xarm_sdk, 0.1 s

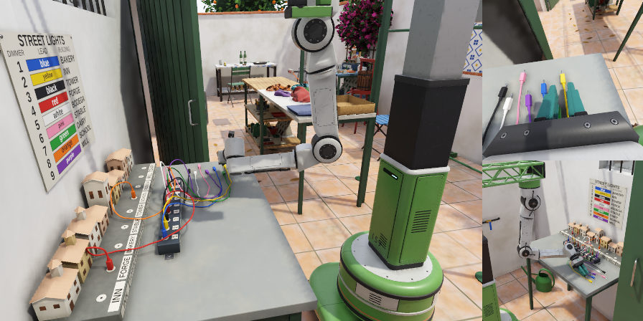R 584 -303 49, 9 -81 -57, -99 -10 -1, 21. Base. Camera 681 929 562, -12 -92 -38, -99 15 -3
arm.set_servo_cartesian([584.2, -302.6, 49.4, -179.3, -55.0, -84.7])
arm.set_gripper_position(188)
base.move(0.0, 0.0, 0.0)

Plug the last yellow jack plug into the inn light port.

arm.set_servo_cartesian([585.7, -311.4, 47.1, -179.2, -54.9, -84.8])
base.move(0.2, 0.2, 0.0)
